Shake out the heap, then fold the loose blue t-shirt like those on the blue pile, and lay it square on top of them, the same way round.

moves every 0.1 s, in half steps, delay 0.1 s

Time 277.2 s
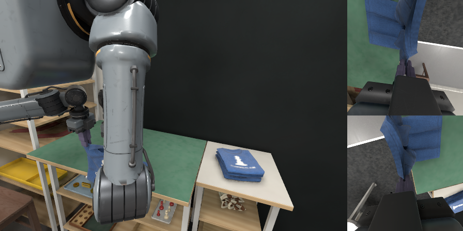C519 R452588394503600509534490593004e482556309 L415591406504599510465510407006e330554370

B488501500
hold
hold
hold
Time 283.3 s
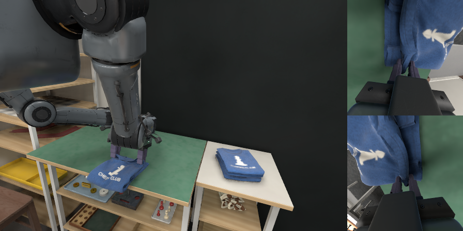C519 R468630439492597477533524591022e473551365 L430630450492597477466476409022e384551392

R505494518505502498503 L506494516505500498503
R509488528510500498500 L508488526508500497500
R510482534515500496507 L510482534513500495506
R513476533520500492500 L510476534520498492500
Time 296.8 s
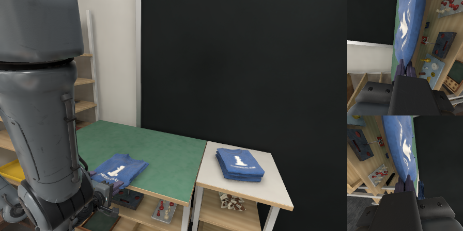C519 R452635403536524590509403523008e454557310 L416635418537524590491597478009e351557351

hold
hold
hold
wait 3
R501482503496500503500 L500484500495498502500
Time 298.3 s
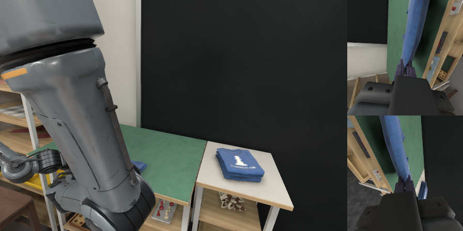C519 R454616406533547582518412544008e485556304 L417616420533547582483588456008e327545372

R513438533476500508500 L514438531475500510500
R514440536478498509500 L515440534476500508500
R516442541480498508500 L515442538479498508500
R518446542480498508500 L518444542479498508500
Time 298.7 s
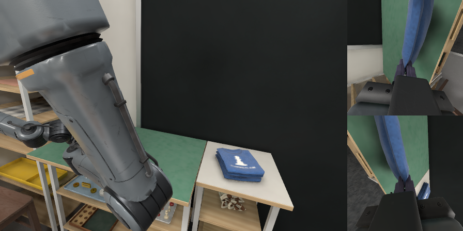C519 R457600415528566570525425561008e491554309 L420600429528566570475575439008e321539378

R517444544480500508500 L519446543479500508500
R518444542480500508500 L516446541480498508500
R518442542480498508500 L513442537481498507500
R517440539484496506500 L512440535484496506500
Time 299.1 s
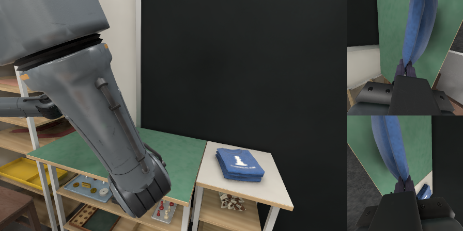C519 R461587424523577559528436572008e489553315 L424587438523577559472564428008e328546372

R518438537487494505500 L511440532487494505500
R516438536489494504500 L512436530489492504500
R514436536492494503500 L513436528491492505500
R513446528492494503500 L509446522493494505500
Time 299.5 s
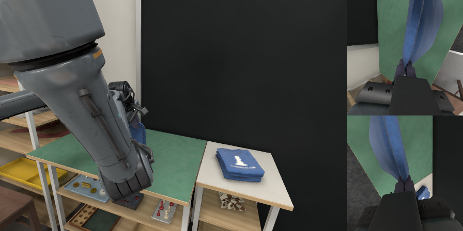C519 R465574433518584551527446579008e481552323 L427574445518584551474554420008e348551367

R510460520493496501500 L506460514494496504500
R505480509496498500500 L504478506
R503492504
hold
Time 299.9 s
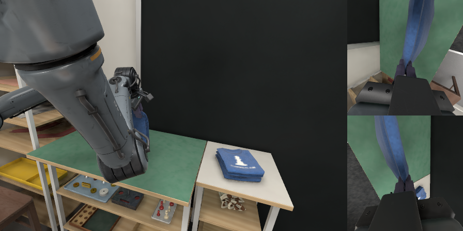C519 R467564438515587548525450583008e478550330 L429564449515586548475550417008e358549368

hold
R500500500
hold
hold
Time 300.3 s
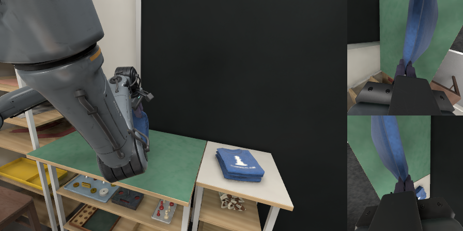C519 R467564438515587548525450583008e478550330 L429564449515586548475550417008e358549368

hold
hold
hold
hold
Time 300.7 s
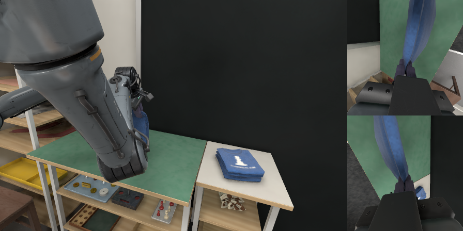C519 R467564438515587548526450583008e478550330 L429564449515586548475550417008e358549368

hold
hold
hold
hold
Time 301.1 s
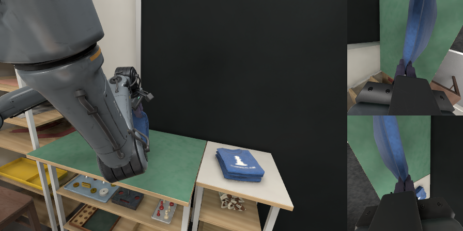C519 R467564438515587548526450583008e478550330 L429564449515586548475550417008e358549368

hold
hold
hold
hold
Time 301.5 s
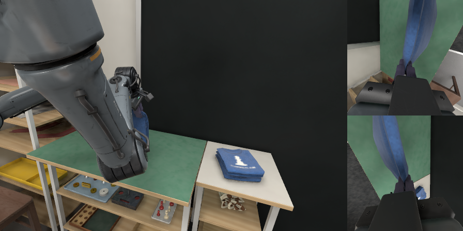C519 R467564438515587548526450583008e478550330 L429564449515586548475550417008e358549368

hold
hold
hold
hold
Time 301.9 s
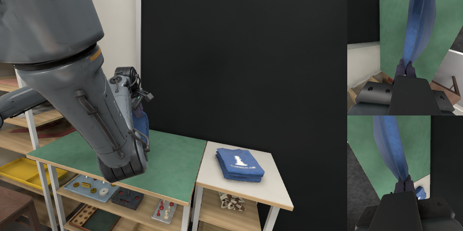C519 R467564438515587548526450583008e478550330 L429564449515586548475550417008e358549368

B501499500
B503496500
B505490500
B508483500
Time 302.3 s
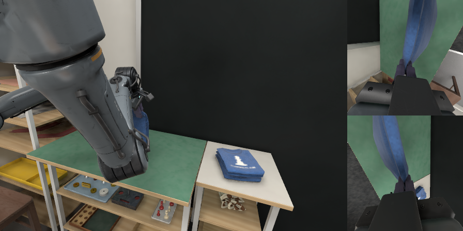C519 R467564438515587548526450583008e479550330 L429565449515586548475550417008e359549368

B511477500
B514472500
B516466500
B518460500
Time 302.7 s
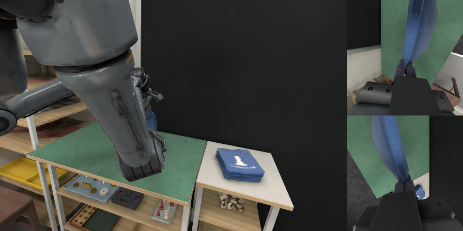C519 R478564439515587548526450583008e489550332 L440565450515586548475551417008e370549370

B521456500
B524452500
B525448500
B526445500
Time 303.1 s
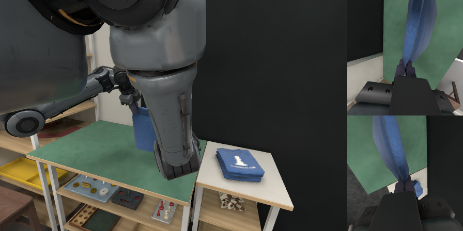C519 R500564443515587548526450583008e511550335 L461565454515586548475550417008e391549373

B528442500
B529439501
B530438501
B530437500
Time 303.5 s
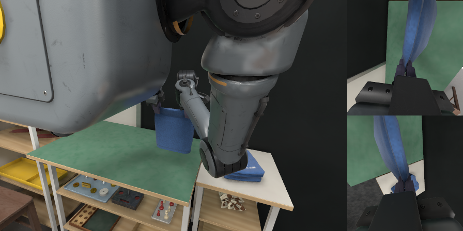C519 R528564447515586548525450583008e539550340 L490564458515586548475551417008e419549377

B530437500
B530438500
B530438500
B529439500
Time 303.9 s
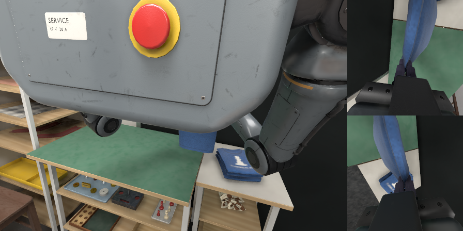C519 R559564452515586548525450583008e570550344 L521565463515586548475551417008e450549382

B528442500
B526445500
B525448500
L498500499498500499500 B523452500
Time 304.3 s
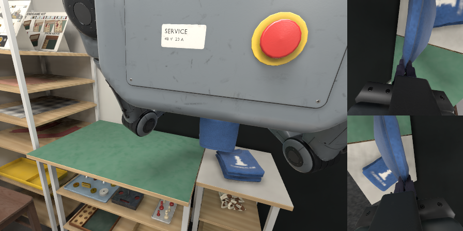C519 R588564456515587548525450583008e599550349 L550564467515586548475551417008e479549386

B521456500
L498500499 B519461500
B516466500
B514471500
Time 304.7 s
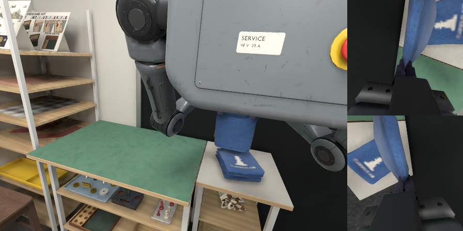C519 R610564459515587548525450583008e621550352 L572564470515587548475550417008e502549389

B511477500
B508484500
B505490500
hold
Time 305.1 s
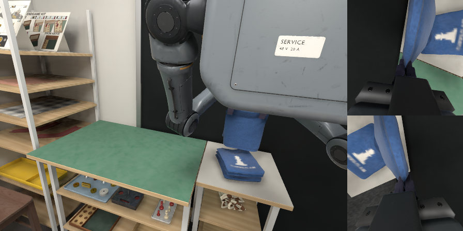C519 R622564461515586548525450583008e633550354 L584564472515587548475550417008e514549391

hold
hold
hold
hold
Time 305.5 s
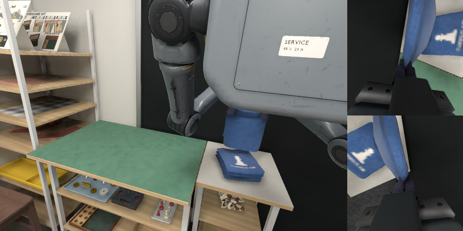C519 R622564461515587548525450583008e634550354 L584565472515587548475550417008e515549391

hold
hold
hold
hold
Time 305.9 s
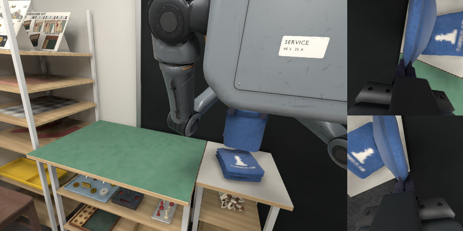C519 R623564461515587548525450583008e634550354 L585564472515587548475550417008e515549391

hold
hold
hold
hold
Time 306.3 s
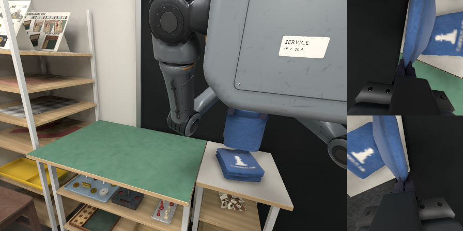C519 R623564461515587548525450583008e634550354 L585564472515587548475550417008e515549391

hold
hold
hold
hold
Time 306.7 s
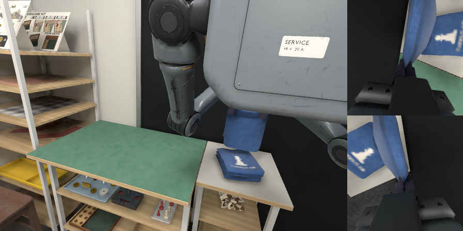C519 R623564461515587548525450583008e634550354 L585564472515587548475550417008e515549391

hold
hold
hold
hold
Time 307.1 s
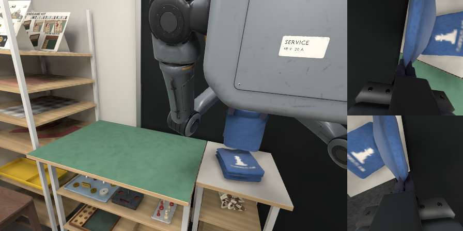C519 R623564461515587548525450583008e634550354 L585564472515587548475550417008e515549391

hold
R498500508500498500500 L497502505500498500500
R496502518500494500500 L495502511500494500500
R493504528500490500500 L492502516500490500500
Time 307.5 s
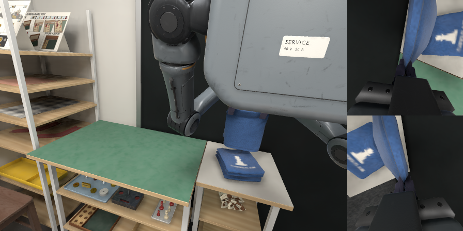C519 R622564463514586548524450583008e633550354 L584565473514587548476550417008e514549392

R493504532502488501500 L490504517502490501500
R493504534503488499500 L489506519502488501500
R491504533501488498500 L489504519500488500500
R492504536500488500500 L490502520503488499500
